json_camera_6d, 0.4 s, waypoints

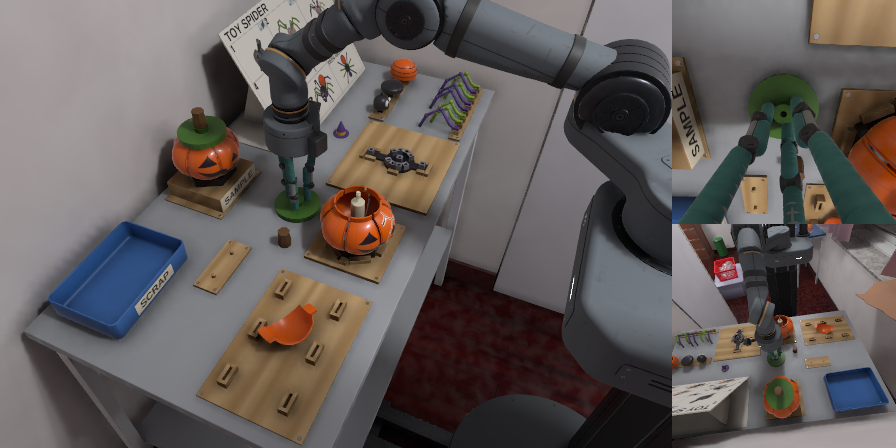R -78 -55 1063, 0 69 72, 94 -25 24, 25. Base. Camera 757, 0 -69 -72
{"arm": {"position": [-0.078, -0.055, 1.063], "rotation": [-0.343, -0.678, 0.650, 0.939, -0.250, 0.236], "gripper": 0.025}, "base": [0.000, 0.000, 0.000]}

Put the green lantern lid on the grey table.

{"arm": {"position": [-0.078, -0.055, 1.063], "rotation": [-0.344, -0.678, 0.650, 0.939, -0.251, 0.235], "gripper": 0.040}, "base": [0.000, 0.000, 0.000]}
